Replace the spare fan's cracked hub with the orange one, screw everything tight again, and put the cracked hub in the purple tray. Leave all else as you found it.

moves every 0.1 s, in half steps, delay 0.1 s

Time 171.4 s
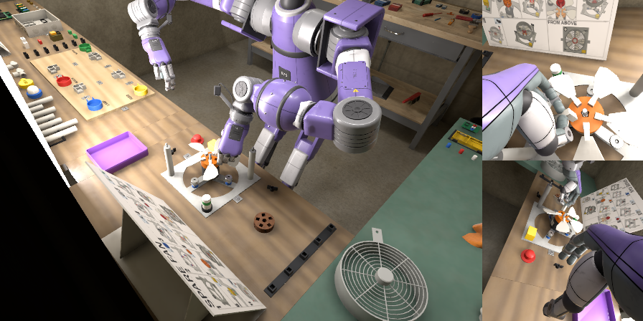C544 R444633483500600500546500411069t515504625i524589625m506589625r490540566e450582573 L493655415476592531514472595000t518465606i519445608m507456567r490458559e566595378

L498514496
L500510498
L502506500
hold
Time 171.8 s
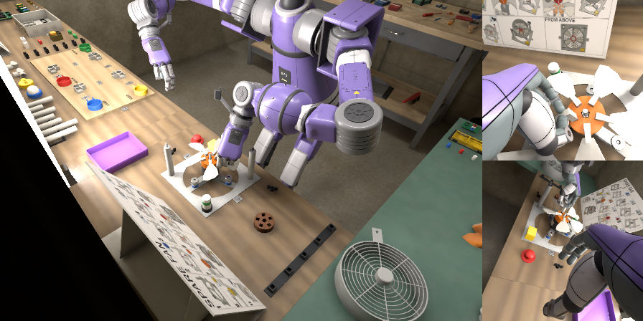C544 R444633483500600500546500411069t515504625i524589625m506589625r490540566e450582573 L493658414476592532516471594000t518465606i519445608m507456567r490458559e567596378

L504500500
L504500498
L502500496496500494500
L498498498489500489500
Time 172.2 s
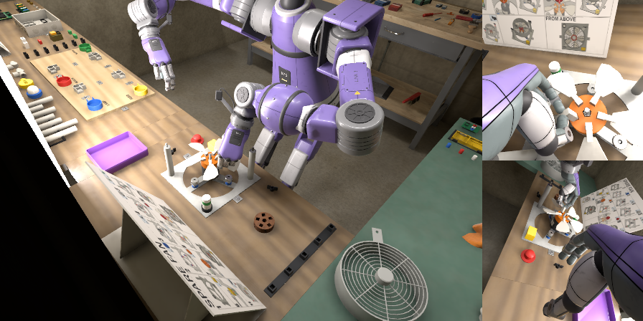C544 R444633483500600500546500411069t515504625i524589625m506589625r490540566e450582573 L494658414476592532516471594000t518465606i519445608m507456567r490458559e568597378

L496496500479500483500
L496496504473500479500
L494498506467500478500e419490520
L494500508467500480500
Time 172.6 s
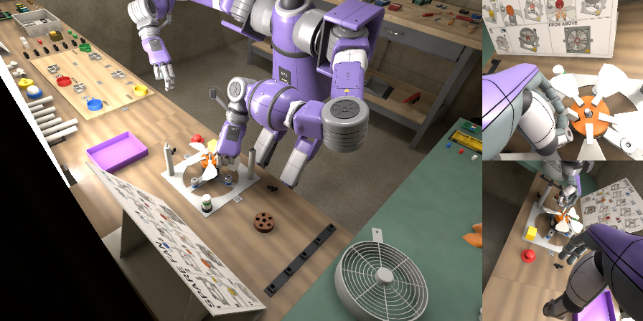C544 R444633483500600500546500411069t515504625i524589625m506589625r490540566e450582573 L493658414487597520514482597000t518465606i519445608m507456567r490458559e558596379

L492500508467500478500e409474533
L494504508469500480500e412462536
L496502504479500487500e443470527
hold
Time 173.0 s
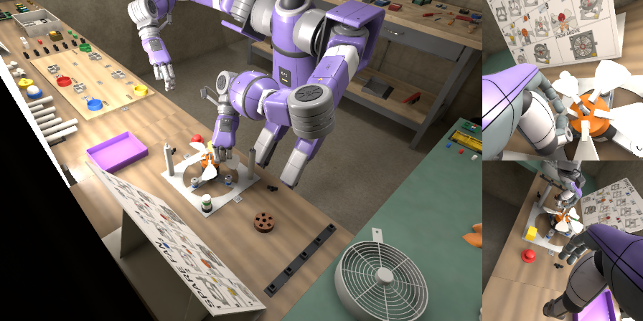C544 R444633483500600500546500411069t515504625i524589625m506589625r490540566e450582573 L493658414502600494513505599000t517465606i519445608m507456567r490458559e539590387

L500502500
hold
hold
hold
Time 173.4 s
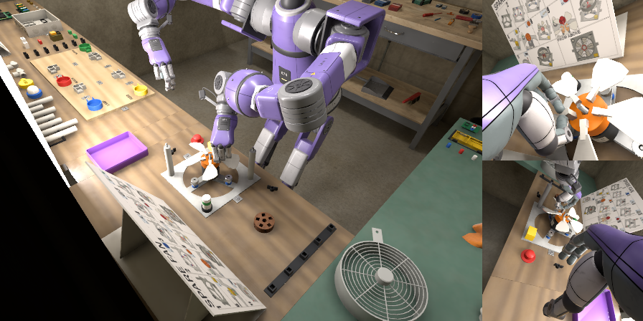C544 R444633483500600500546500411069t515504625i524589625m506589625r490540566e450582573 L493658414504600493513507599000t517465606i519445608m507456567r490458559e538589387

hold
L500502500
hold
hold
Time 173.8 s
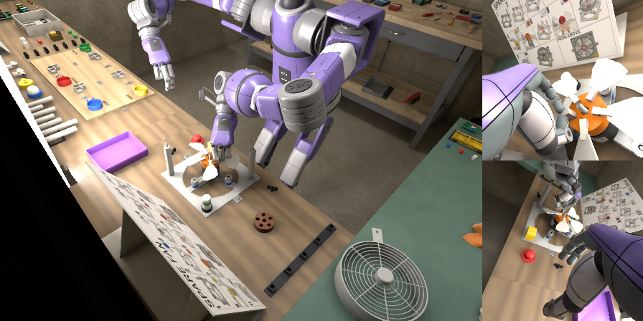C544 R444633483500600500546500411069t515504625i524589625m506589625r490540566e450582573 L493659414504600493513506599000t517465606i519445608m507456567r490458559e538590387

hold
L498504500500502500500e496494502
L498508500500504500500e494488502
L498510500e492490504
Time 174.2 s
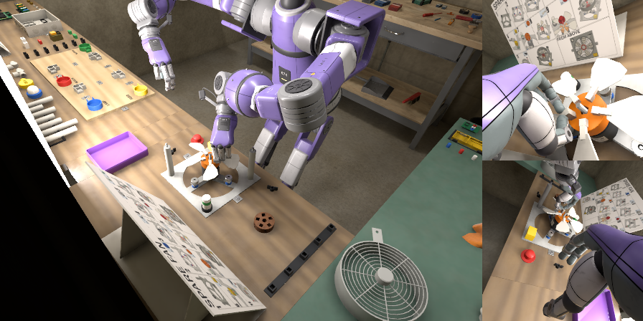C544 R444633483500600500546500411069t515504625i524589625m506589625r490540566e451582573 L493659414504600493514506599000t517465606i519445608m507456567r490458559e537588388

L498512500t501498500e494492502
Lt500499500i500501500e496492502
Lt500501500i500499500
Lt500501500i500498500
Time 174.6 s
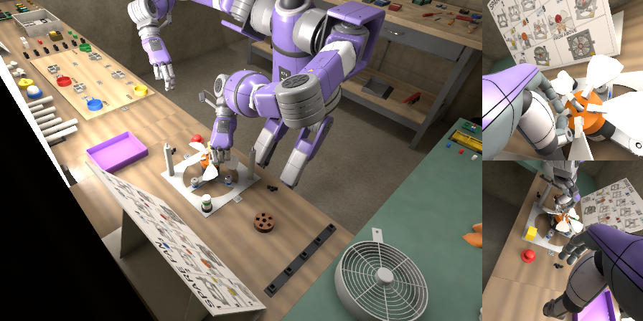C544 R444632483500600500546500411069t515504625i524589625m506589625r490540566e451581573 L492661414503600493515507599000t517465606i519445608m507456567r490458559e537587388

Lt500502500i500497500
Lt500503500i500497500
Lt500507501i499493500m500500501r500500501
Li499493500m500500504r500501504
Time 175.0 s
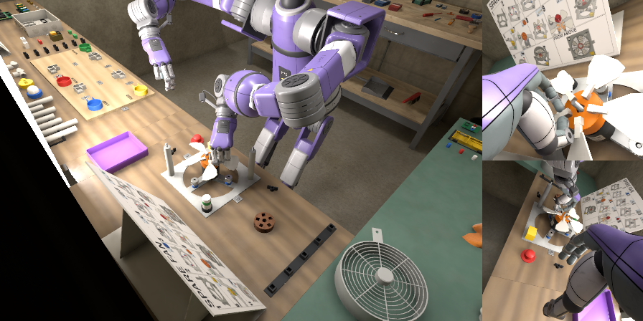C544 R444633483500600500546500411069t515504625i524589625m506589625r490540566e450581573 L492661414504600493515506599003t517467606i519443608m507456567r490458559e537587388

Lt500504500m499500506r500501505
Lt500502500r500501505
L500496500m500500504
L500474500m500500502
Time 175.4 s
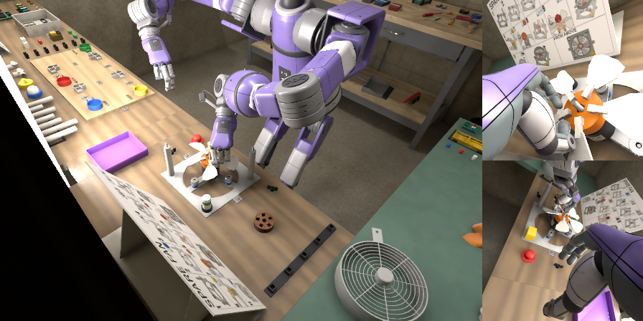C544 R444633483500600500546500411069t515504625i524589625m506589625r490540566e450581573 L492661414504600493515506599012t517473606i518436608m506456572r490459564e537587388

R500502500500496500500t500502500i500497500m500497500 L502448500500502500500t499504500i499496500r500500501e506458496
R506506496500484500500t500508500i500491500m500492500 L504424496500512500500t499509501i499490500e518430491
R511512489500470500500t500511500i500488500m500488500 L507414486502522500500t498509501i498489500e535404488
R513514487500464500500t500511500i500488500m500488500 L522426461502530500500t499505500i499493500e575412474
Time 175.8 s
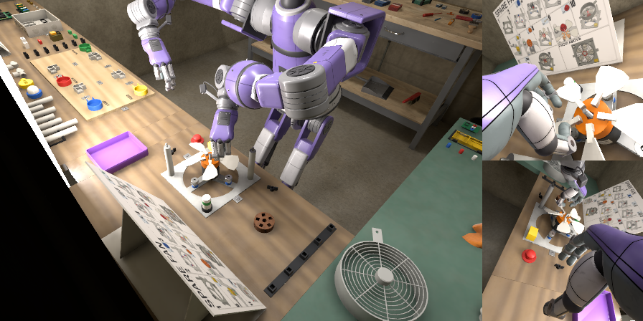C544 R445633482500600500553500415060t515508625i524583625m506584625r490540566e449580570 L493649414503600493520506598021t516479607i517429608m506456574r490460566e541574386

R515514487500462500500t500510500i500490500m500489500 L539446438502534498500e614446460
R515514485500462500500t500509500i500495500m500495500 L552470417502536498500e646484457
R515514487500462500500t500499500i499499500m500499500 L558490409502534498500e662506464
R513512487500460500500t500504499i499496499m500496499r500500498 L559496403502532500500e669510482
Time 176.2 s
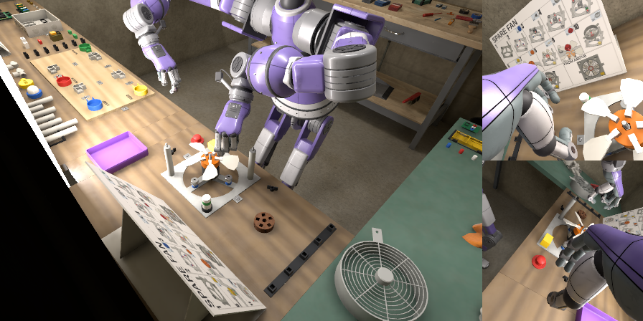C544 R447636480500600500571500430038t515519625i524572625m506572625r490540566e445578565 L499640403502600494540505592027t516482607i516425608m506456574r490460566e559567380

R515516487500460500500t500503500i500498500m500498500r500500501 L559500405502532500500
R515516487500462500500t500505499i500498500m500498499r501500500 L557498405500530500500
R513516487500462500500t500501500i500501500m500501500r500500501 L559500403500530500500
R513514487500462500500e484486455 L559500405500530500500
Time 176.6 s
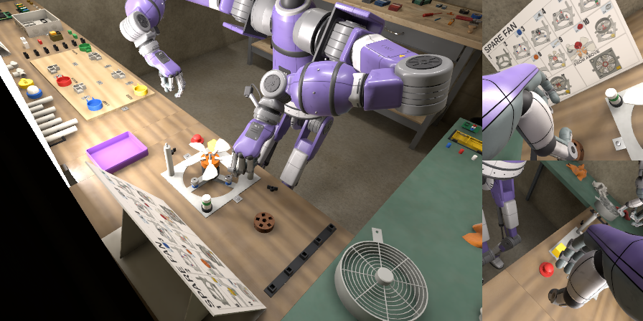C544 R450639477500600500588500453032t515523624i524570625m506570625r490540566e440575555 L511639383501600495560503580027t516482607i516425608m506456574r490460566e594571379

R513514489500462500500t499500500 L561500405502532498500
R513514487500464500500 L566500413502532498500
R515516487502464500500 L574502418500532500500
R515514487500462502500 L583498428500532500500
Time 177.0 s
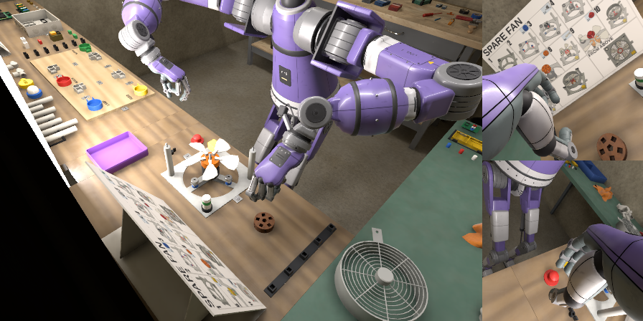C544 R454643474500600500598500481033t515523624i523571625m506571625r490540566e436574543 L526639362501600496578502563027t516482607i516425608m506456574r490460566e621580389

R513514489500462502500 L591498435500532498500
R513514489500462500500e492496452 L595500445500532498500e550538542
R513514489500462500500e494496450 L598500451502532498500e540536538
R513514487500462500500e495498448 L598500453502532498500
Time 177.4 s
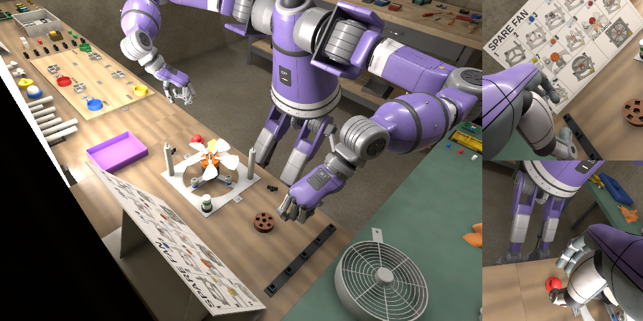C544 R457646472500600500600500510033t515523624i523571625m506571625r490540566e434574533 L545640349500600497590501544027t516482607i516425608m506456574r490460566e632588398

R513512487500464500500 L596496455500532500500
R515516489500464500500 L598502455502532498500
R515516487500462500500 L602502453502532498500
R513514487500462500500 L598500453500532498500
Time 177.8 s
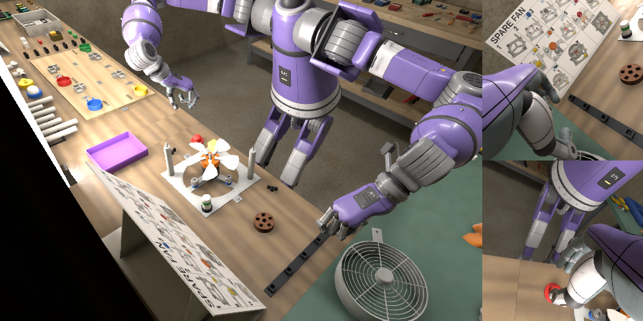C544 R459648470500600500594500533033t515523624i523571625m506571625r490540566e434574525 L563639340499600498597501525027t516482607i516425608m506456574r490460566e635590401

R513514489500462500500 L596502455500532498500
R513514489500462500500e504500452 L594512457502534498500
R515514487500462500500e506498452 L582526462502534498500
R513514487500462500500e508500452 L553548473500526498500
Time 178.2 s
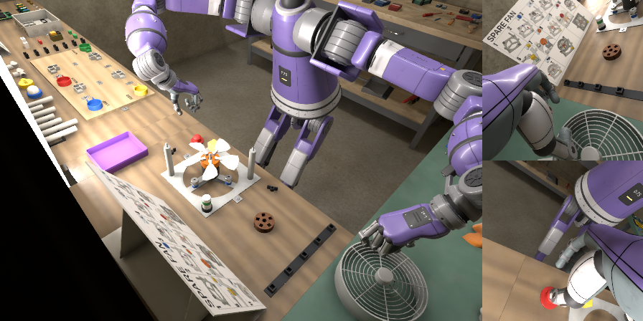C544 R462652467500600500580500561033t515523624i523571625m506571625r490540566e435575513 L586641330499600500600501499027t516482607i516425608m506456574r490460566e629586395

R513514487500464500500 L523562485500516498500
R513516489500464500500 L510550496
R513514489500462502500
R515514489500462500500 L500502500
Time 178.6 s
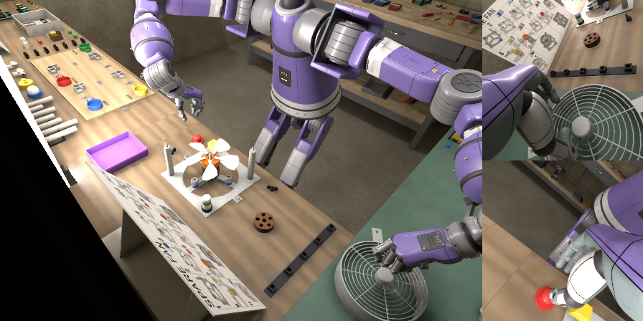C544 R465655464500600500560500580033t515523624i523571625m506571625r490540566e436576504 L591651327500600500599500489027t516482607i516425608m506456574r490460566e623584390

R515516489500462500500
R511518489500464500500e512504463
R510522492500468500500e512504465
R508538494500480500500
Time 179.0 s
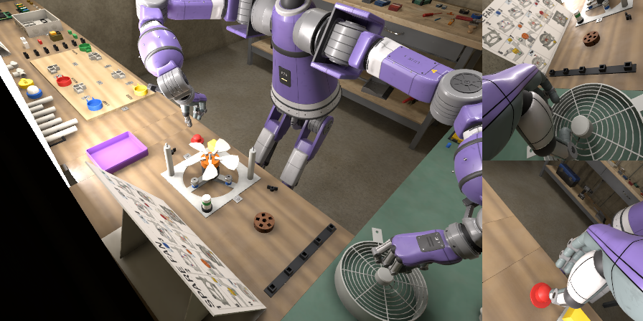C544 R468658462500600500539500592033t515523624i523571625m506571625r490540566e438577498 L591651327500600500599500489027t516482607i516425608m506456574r490460566e623584390

R506550496
R502536498
R500514500498500500500
R500502500
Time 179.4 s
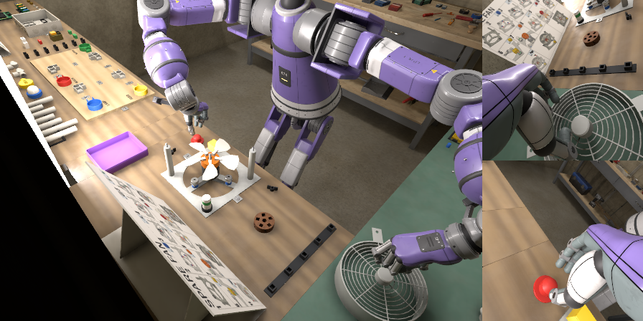C544 R469666461500600501531499595033t515523624i523571625m506571625r490540566e440582493 L591651327500600500599500489027t516482607i516425608m506456574r490460566e623584390

hold
R500502500
R502520502
R504540504
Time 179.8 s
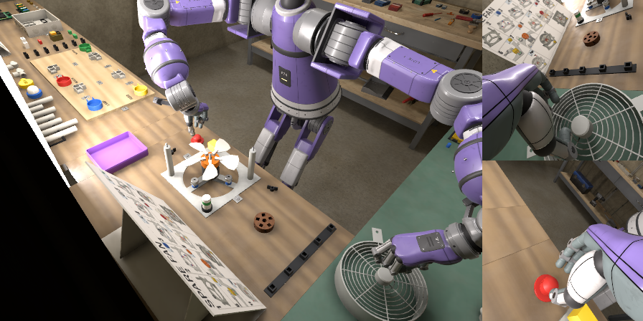C544 R469666461500600500531500595033t515523624i523571625m506571625r490540566e440582494 L591651327500600500599500489027t516482607i516425608m506456574r490460566e623584390

R504548504
R502544502500500502500
R500526502
hold
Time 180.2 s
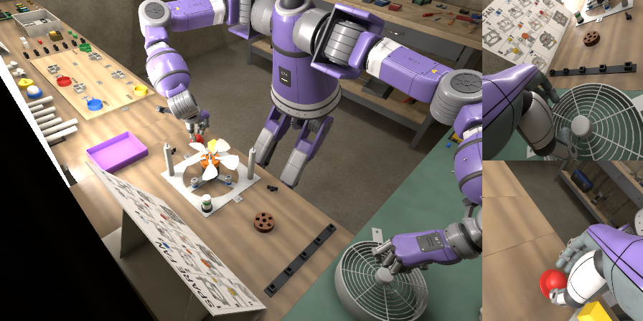C544 R469675462500600500531500595033t515523624i523571625m506571625r490540566e440588492 L591651327500600500599500489027t516482607i516425608m506456574r490460566e623584390

R500500500
Rt500502500i500499500m500498500
Rt500504500i500497500m500496500
hold
Rt500504500i500497500m500496500
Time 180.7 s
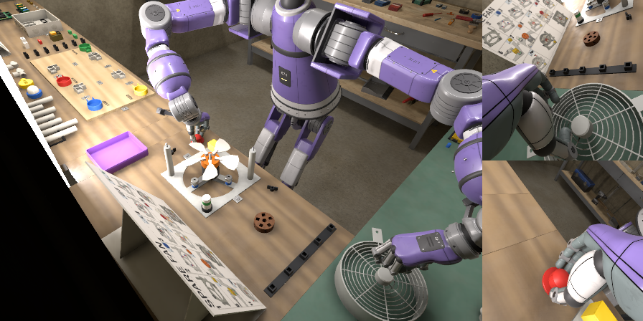C544 R469676462499600500531500595027t515526624i523568625m506568625r490540566e440589492 L591651327500600500599500489027t516482607i516425608m506456574r490460566e623584390

Rt500501500i500497500m500496500
Rt500498500i500497500m500501500
Ri500497500
Ri500497500
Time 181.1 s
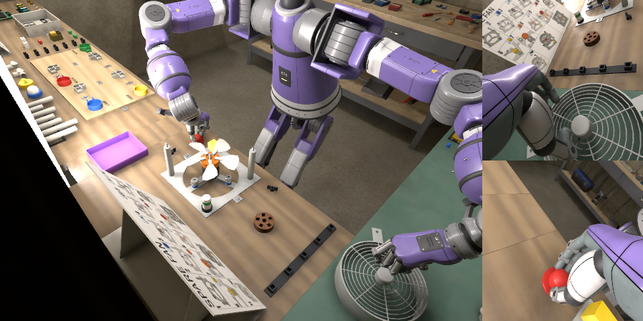C544 R469676462499600500531500595027t515524624i523565625m506568625r490540566e440589492 L591651327500600500599500489027t516482607i516425608m506456574r490460566e623584390

Ri500496500
Ri500499500
Rt501506499m500497499
Rt501511498i500498499m500496499r500500497
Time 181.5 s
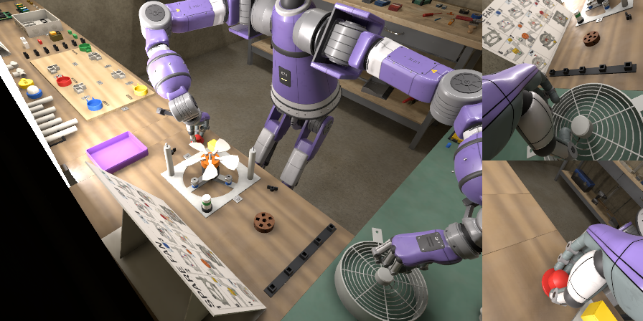C544 R469676462499600500531500595027t515524624i524564625m506568625r490540566e440589492 L591651327500600500599500489027t516482607i516425608m506456574r490460566e623584390

Rt501510498
Ri499495499m500497500r500500497
Rt501509498i499494498m500495498r500500497
Rt501511498i499493498m500494498
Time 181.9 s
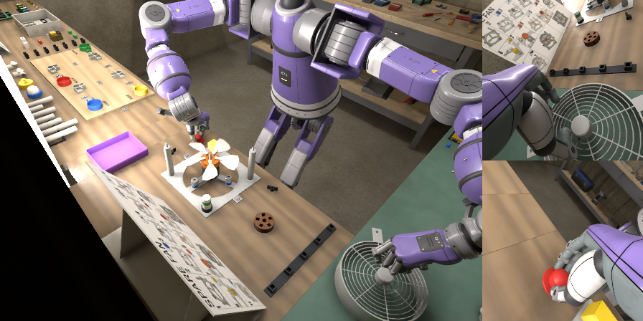C544 R469676462499600500531500595024t515527624i524565625m506567625r490540563e440589492 L591651327500600500599500489027t516482607i516425608m506456574r490460566e623584390

Rt501512497i499492498r500500497
Rt501513497r500501497
Rm499494498 Lt501502504i500496506m500500505
Rr500501497 Lt502509512i501487514m499496522
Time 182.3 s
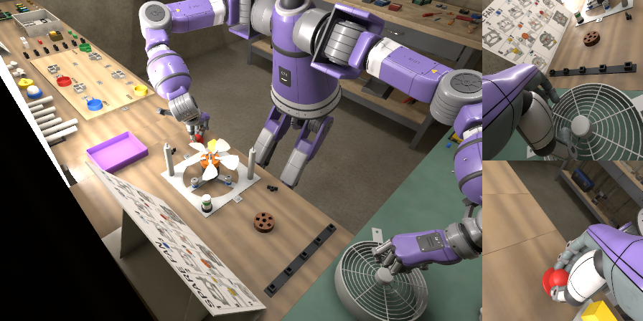C544 R469676462499600500531500595023t515527624i524564625m506566624r490541559e440589492 L591651327500600500599500489027t516482607i516425608m506456574r490460566e623584390

Lt501520517i503477516m499473544
Lt498526512i505477510m500448545
Rr500501499 Lt499520505i505487503m501444528
Lt499511499i505493499m501463507
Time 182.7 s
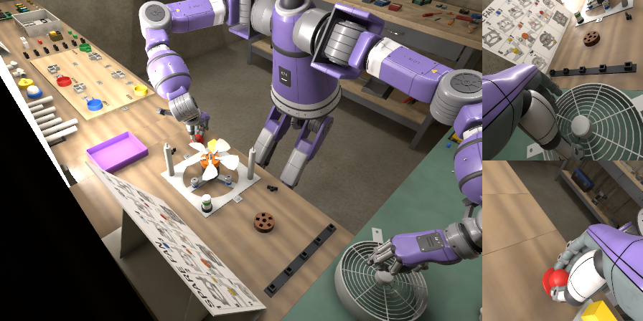C544 R469676462499600500531500595023t514527624i524564625m506566624r490542557e440589492 L591651327500600500599500489088t516508624i520397625m505411625r490460566e623584390

Lt500505499m501482500
hold
hold
hold
R500474500e498480502 L500510500t500497501i500507501m500503500
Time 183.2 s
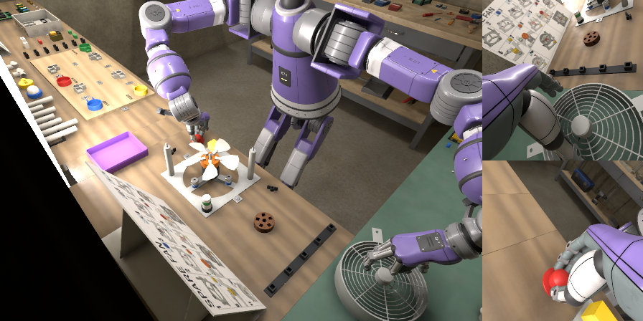C544 R469676462499600500531500595023t514527624i524563625m506566624r490542556e440589492 L591651327500600500599500489096t515513623i523394624m506394626r490460566e623584390

R500446500e494462508 L500522500t500492502i500513502m500508500
R500422500e493450514 L500526500t500488501i500515501m500512500
R500410500e493446520 L502522500t499489501i500513500m500512500
R500398500t502514496r500501500e497444518 L500510500t499489500i500511500m500512500
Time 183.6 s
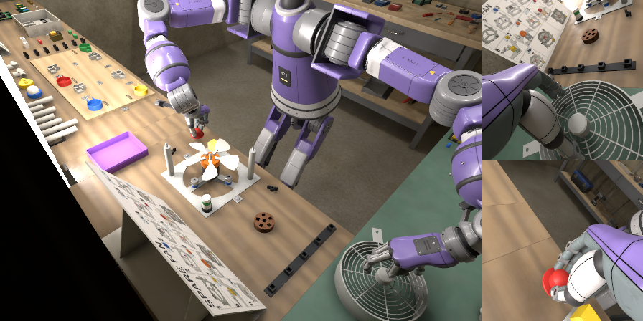C544 R469666462499600500531501595023t514527624i524564625m506566624r490542556e439582494 L591654327500600500599500489087t516505625i523406626m506401625r490460566e622585389

R500396496t502517496i498491498m500493498e499444518 Lt499489500i500511500m500512500
R507400480t502518495i498490497e508446500 Lt500489500i500511500m500512500
R516414459502500498500m500492497e519454475 Lt500490500i500505500m500512500
R525446429t502518495 Lt500490500i500504500m500505500
